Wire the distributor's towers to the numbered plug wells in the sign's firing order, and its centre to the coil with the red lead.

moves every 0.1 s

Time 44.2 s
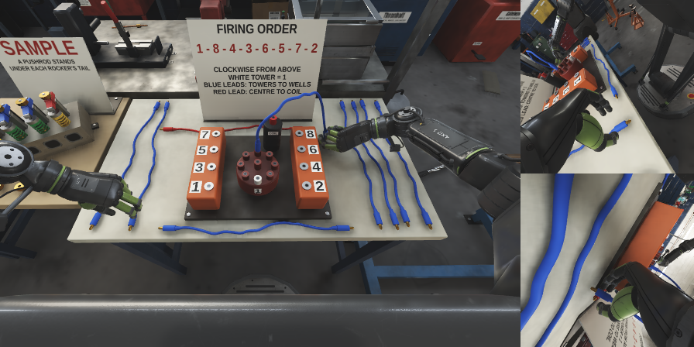C557 R553635373442540571434527430024t515526625i524563626m507566625r490541566l479539560e608580289 L414628302500600500400500498039t515480624i524426625m506425625r490460566l478461560e366552240 E500557

R500499499t500505500i500493500m500495500
Rt500505500i499493500m500495500
Rt500505500i499493500m500495500
Rt500505500i500493499m500495500
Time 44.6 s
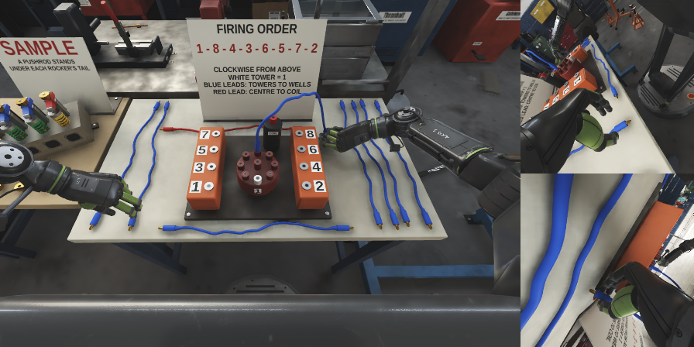C557 R553635373442540571434527430013t515530625i524557627m507560625r490541566l479539560e608580289 L414628302500600500400500498039t515480624i524426625m506425625r490460566l478461560e366552240 E500557

Rt500500499i500498499m500495500
Rm500495500
Rt501503499i499498499m500499500
Rt501510498i499494499m500499499r500500499l500500499
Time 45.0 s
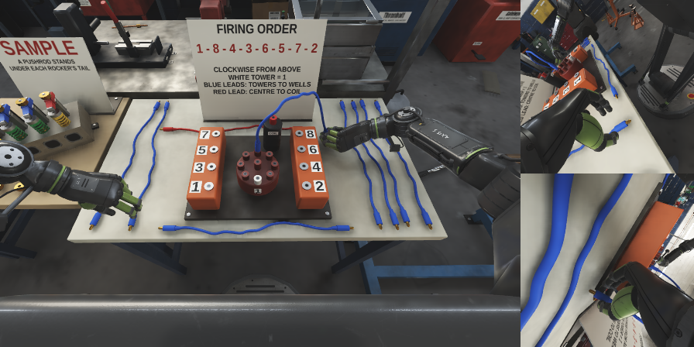C557 R553635373442540571434527430012t515529624i524556626m507557626r490541566l479539560e608580289 L414628302500600500400500498039t515480624i524426625m506425625r490460566l478461560e366552240 E500557

Rt501516497i498492498m499497498r500500497l500500497
Rt501518495i498490496m499494496
Rr500500497l501500497
Rt502516495i498490496r500500497l501501497
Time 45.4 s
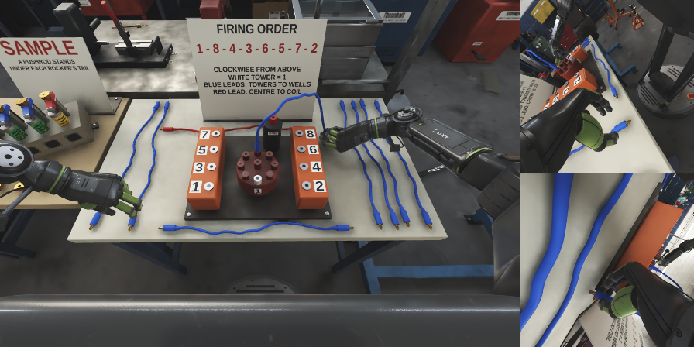C557 R553635373442540571434527430009t514532624i524555626m506557625r490540563l479539556e608580289 L414628302500600500400500498039t515480624i524426625m506425625r490460566l478461560e366552240 E500557

Rm500493497
Rr500500497l500500498
Rr500500497l500500498
hold
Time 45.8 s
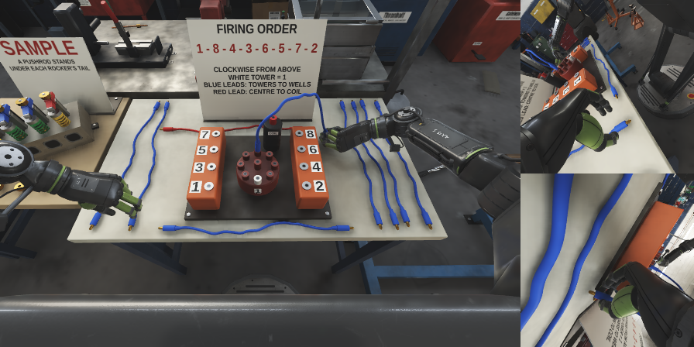C557 R553635373442540571434527430009t514532624i525555626m507557625r491540559l479540554e608580289 L414628302500600500400500498039t515480624i524426625m506425625r490460566l478461560e366552240 E500557

Rt503516495r500501497l500501498
R500498499t503519494i497489496m499492496
R501488496500500502500t505532487i495482493m498486493r499501499l500501499
R501474492499499504500t508546474i493475487m498479487r499502499
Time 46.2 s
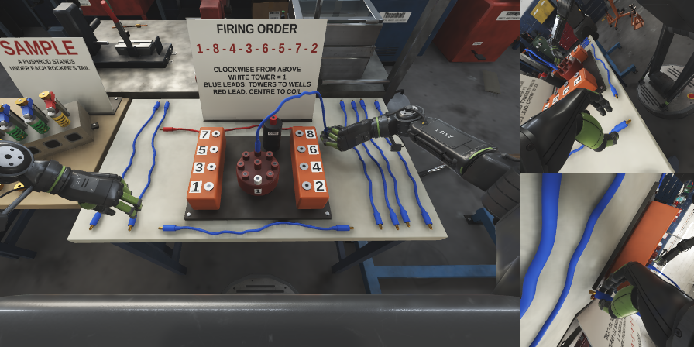C557 R553632372441539570433526430009t514532624i522556626m505556625r490541557l479541552e609579288 L414628302500600500400500498039t515480624i524426625m506425625r490460566l478461560e366552239 E500557

R499464485499497507500t508547472i494473486m499478487l500501499e516485489
R495460477498496509500i495472485
R488461472498494509500m499478487r500501499
R480463472499493509500
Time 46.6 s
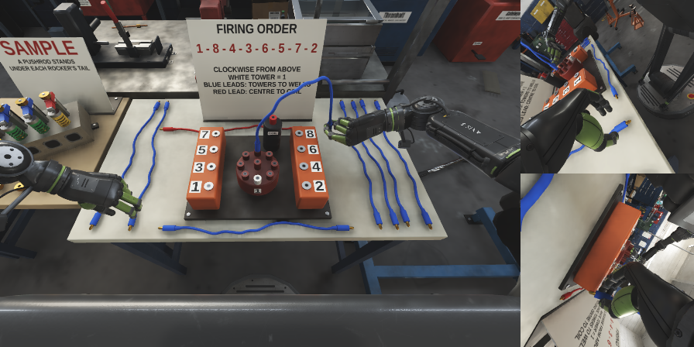C557 R549615362432534565436516425007t513533624i525555626m506557625r490543556l478542551e616573282 L414628302500600500400500498039t515480624i524426625m506425625r490460566l478461560e366552240 E500557

R474465473499493508500
R471466474498494506500
R472469475498495506500
R475473476497495506500
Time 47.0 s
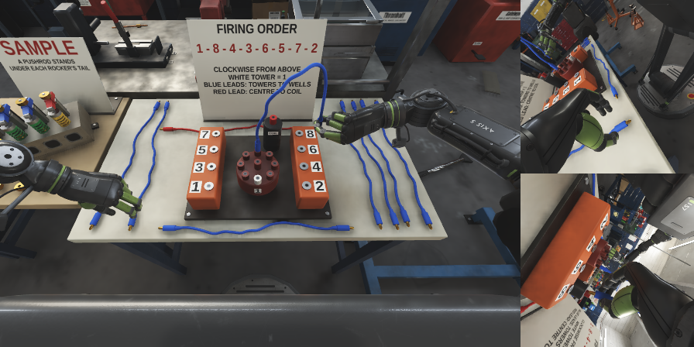C557 R537601351424529558441507420007t513533624i525555626m507557625r490543556l478542551e620570278 L414628302500600500400500498039t515480624i524426625m506425625r490460566l478461560e366552240 E500557

R479481481497496506500
R482489487497498506500
R489496492498499504500
R496499496
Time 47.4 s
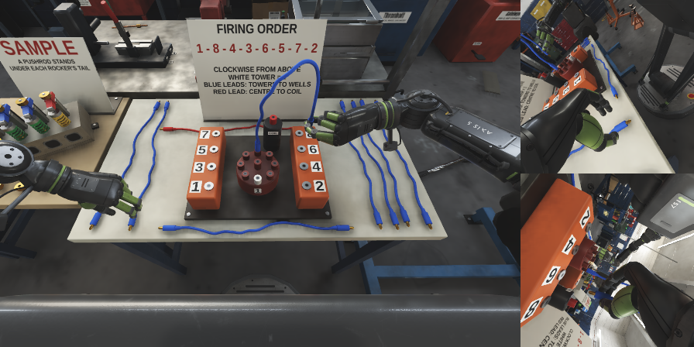C557 R530597346421526555443500418007t513533624i525555626m507557625r490543556l478542551e620571278 L414628302500600500400500498039t515480624i524426625m506425625r490460566l478461560e366552240 E500557

hold
hold
hold
R499509499497499501500
R497519498495499501500
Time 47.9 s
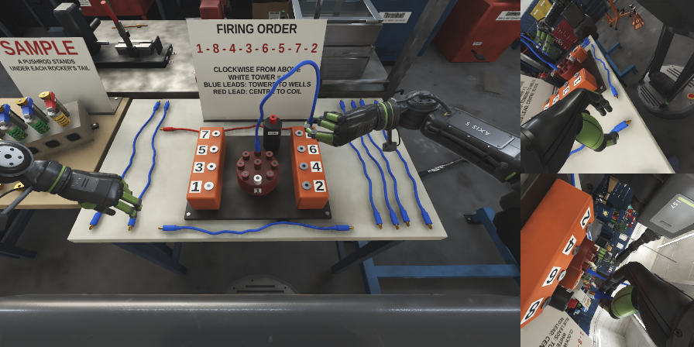C557 R530599346420526554444498417007t513533624i525555626m507557625r490543556l478542551e620572279 L414628302500600500400500498039t515480624i524426625m506425625r490460566l478461560e366552240 E500557

R497522498494500501500
R498520498495501501500
R499518498497500501500
R500515498
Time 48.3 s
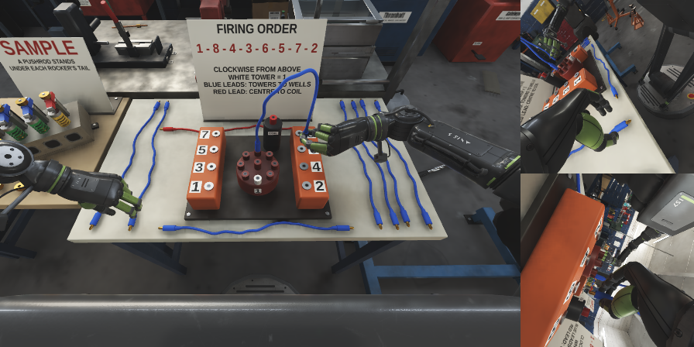C557 R529608346420529552444491418007t513533624i525555626m507557625r490543556l478542551e617576279 L414628302500600500400500498039t515480624i524426625m506425625r490460566l478461560e366552240 E500557

R500508499499500500500t510546473m498477486
R500502499
hold
hold
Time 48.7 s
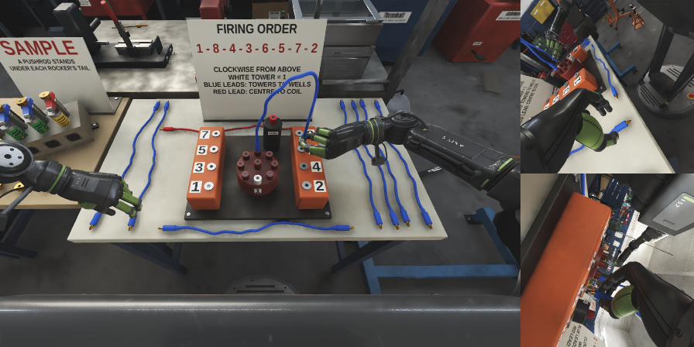C557 R529611345420529552444491418007t514533624i525555626m506557625r490543556l478542551e617577280 L414628302500600500400500498039t515480624i524426625m506425625r490460566l478461560e366552240 E500557

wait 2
R501499499501500499500
R501501498502500498500
R500504498
R500506499
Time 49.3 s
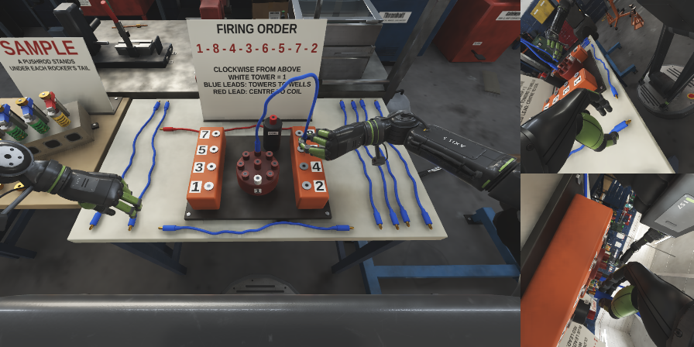C557 R529612345420530552444493418007t514533624i525555626m506557625r490543556l478542551e617577279 L414628302500600500400500498039t515480624i524426625m506425625r490460566l478461560e366552240 E500557

R501507500
R501506500
R502506501
R503508502
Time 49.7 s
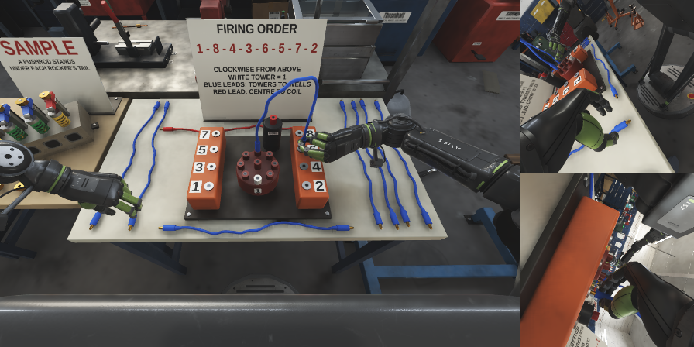C557 R529614346420530552444493418007t514533624i525555626m506557625r490543556l478542551e616579280 L414628302500600500400500498039t515480624i524426625m506425625r490460566l478461560e366552240 E500557

R503507501
hold
hold
hold
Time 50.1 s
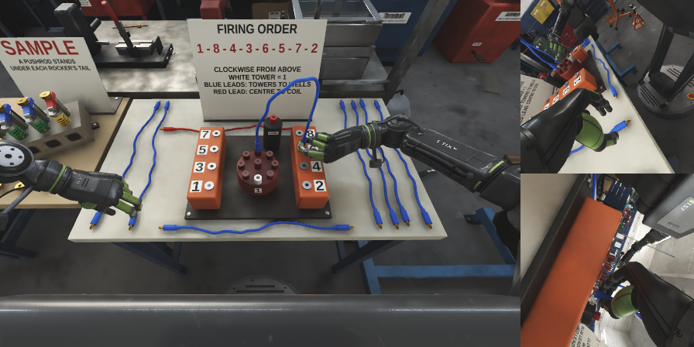C557 R529615346420529552444493418007t514533624i525555626m506557625r490543556l478542551e616579281 L414628302500600500400500498039t515480624i524426625m506425625r490460566l478461560e367552240 E500557

Ri492472484
hold
hold
R503506502
R504509502
